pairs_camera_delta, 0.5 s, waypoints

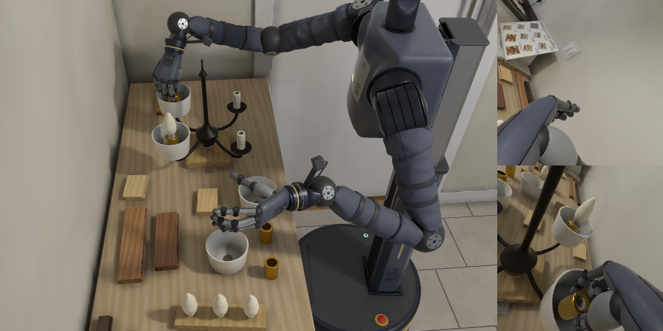R -234 -216 1521, -1 72 69, -36 64 -67, 11, tips 3 28 125, 28 63 126, 7 45 69, -10 41 63, -21 41 57. L -48 62 1040, -95 -28 10, 27 -66 70, 96, tips 15 12 123, 21 -106 124, 4 -106 125, -13 -107 122, -28 -104 102. Base. Camera 1894, 0 -72 -69

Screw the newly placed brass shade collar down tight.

R: position x=+0 y=+0 z=+0 rotation rx=+0.0 ry=+0.0 rz=+0.0 grip=-9 thumb thumb_x=+18 thumb_y=+17 thumb_z=-6 index index_x=-10 index_y=-14 index_z=-5 middle middle_x=+0 middle_y=+0 middle_z=-1 ring ring_x=+0 ring_y=+0 ring_z=+0 little little_x=+0 little_y=+0 little_z=+0 | L: position x=+0 y=+0 z=+0 | base forward=+0 left=+0 turn_left=+0.0
